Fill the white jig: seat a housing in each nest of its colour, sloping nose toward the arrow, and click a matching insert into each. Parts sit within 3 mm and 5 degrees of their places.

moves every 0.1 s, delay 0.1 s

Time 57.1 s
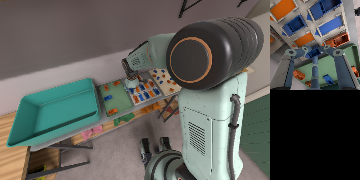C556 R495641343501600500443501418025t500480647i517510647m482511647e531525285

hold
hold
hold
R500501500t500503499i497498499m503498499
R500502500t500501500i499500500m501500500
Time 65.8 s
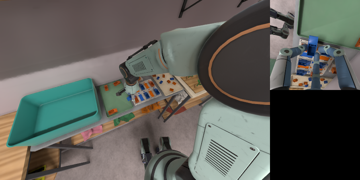C556 R496632329500600507492493599025t500470647i516510644m493510648e537516271

R521501501501548503500
R521501501502549503500
R521502501502548503500
R521503501502547503500
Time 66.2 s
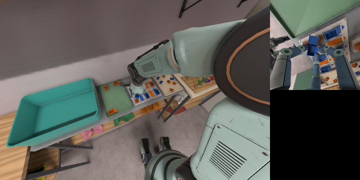C556 R505633329501600508560493580025t500470647i516510644m493510648e541515269

R519504501501545503500
R517505500501539503500
R513506500501531503500
R508507500501519501500
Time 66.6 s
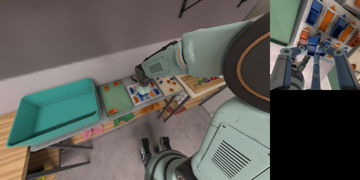C556 R513635330501600509597497525025t500470647i516510644m493510648e543514269

R505508500501511500500
hold
R500501500500501500500
hold
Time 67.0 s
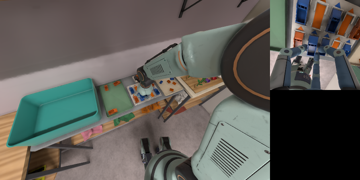C556 R515637330502600509599497515025t500470647i516510644m493510648e543514270

hold
hold
R500504500500502500500
R499507499500504500500
R499507499500503500500
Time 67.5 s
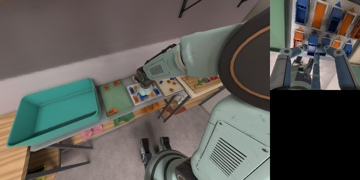C556 R515638330502600509599497513025t500470647i516510644m493510648e543515270

R500506500
R500505500
hold
hold
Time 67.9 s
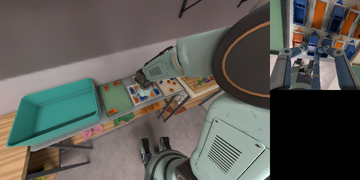C556 R514641330502600509599497511025t500470647i516509644m493510648e542515272

hold
R500497500
R500492500
R500488500
R500486500
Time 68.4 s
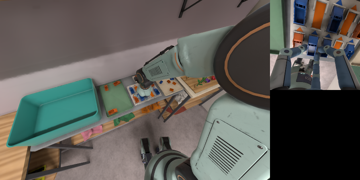C556 R514639330502600509599497512025t500470647i516509644m493510648e543515271

R497488499499501500500
R492491498
R482495495498501501500
R471497492498501501500
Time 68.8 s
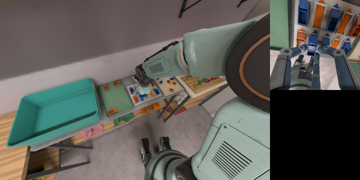C556 R512634329502600508599497511025t500470647i516509644m493510648e543514268

R461500489497501501500
R455502488496502501500
R452504487496502502500
R456506488497502502500
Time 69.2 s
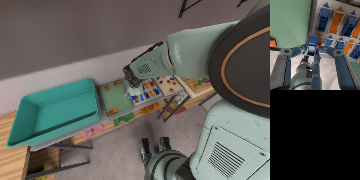C556 R497634324501600504600499509025t500470647i516509644m493510648e538515270

R466510490497501501500
R476513493498501501500
R487513497
R496511499
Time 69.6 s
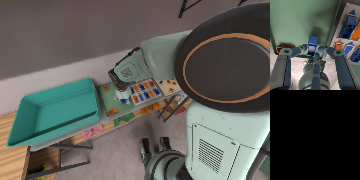C556 R481638319500600500600500506025t500470647i516509644m493510648e529520275

R500510500
R500509500
R500507500
R500505500
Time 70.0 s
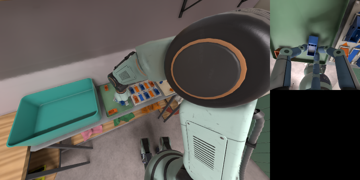C556 R481642319500600500600500506025t500470647i516509644m493510648e528521276

hold
hold
hold
Rt500507498i501501500m504494496
Rt500504499i505503502m495499499
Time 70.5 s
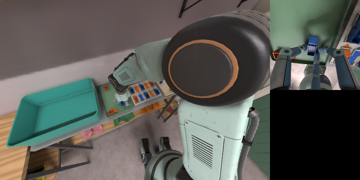C556 R481643319499600500600501506025t500470647i516509644m493510647e527522277

R500500499500501500500t500500499i510506502m484505499
R498499499500504500500t500498499i511506502m482507499
R496498499500507500500t500497500m483506499
R495498498500509500500m490502500
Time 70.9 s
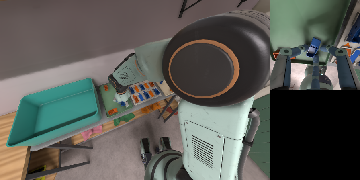C556 R480643319499600500600501504038t500470646i524514646m481514646e527521276

R495498498500509500500m496500500
R495498498500508500500
R497499499500506500500
hold
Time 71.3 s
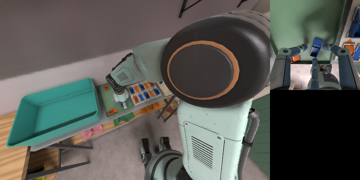C556 R478642318499600500599501490049t500468647i528516647m472516646e526521276

hold
hold
hold
R501500498500508500500t500503499i497498499m502499499
R501501497500516500500t500505499i495497499m505497499
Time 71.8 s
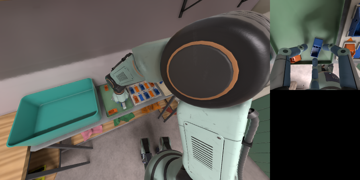C556 R478642318499600500599501489049t500468647i528516647m472516646e526521276

R501501497500518500500t500504500i497498500m503498500
R501501497500515500500t500499501i500500501m499501501
R500500498501509500500t500503499i496498499m503498499
Rt500501500i499500500m501499500
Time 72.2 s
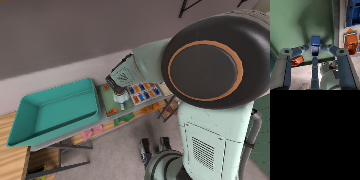C556 R478643317499600500594501465041t500471646i525514646m475515646e527521275

Rt500503499i496498499m503498499
Rt500502501i499499501m502499501
Rt500501500i498499500m501499500
Rt500503499i496497499m504498499
Rt500501500i499499500m501500500
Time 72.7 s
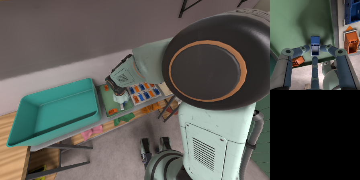C556 R478642317499600501593501463034t500475646i521512646m478513646e527521275

Rt500503499i496498499m503498499
Rt500503501i498499501m502499501
Rt500503501i497499501
Rt500498501i502501501m502499501
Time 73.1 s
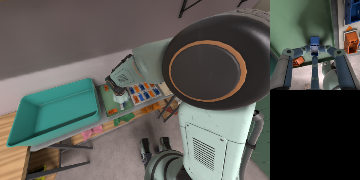C556 R478642317499600501593501463029t500477646i518511646m480511646e527521275

Rm503498501
Rm504498500
Ri501500500m504498500
Rm505497500
hold
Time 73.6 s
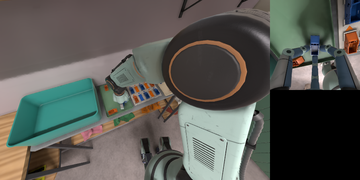C556 R478642317499600501593501463029t500475647i520512647m484509647e527521275

Rm504497500
Rm505497500
Rm505497500
Rm505497500
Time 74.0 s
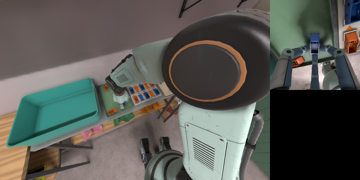C556 R478642317499600501593501463025t500475647i520512647m488506647e527521275

Rm505497500
Rm505497500
Rt500504499i495497498m504498497
Rt500505500i495497500m502499499
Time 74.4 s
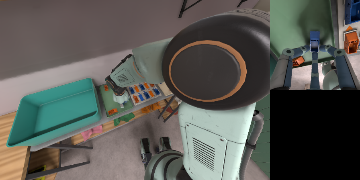C556 R478642317499600501593501463021t500475647i520512647m494503647e527521275

Rt500505500
Rt500501499i499499499m502499499
Rt500503498i496497497m505497497
hold
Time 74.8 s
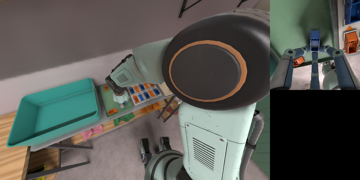C556 R478642317499600501593501463016t500478647i517511647m496502646e527521275

Rt500505499i495496498m505497498
hold
Rt500504499i496497499m503499499
hold
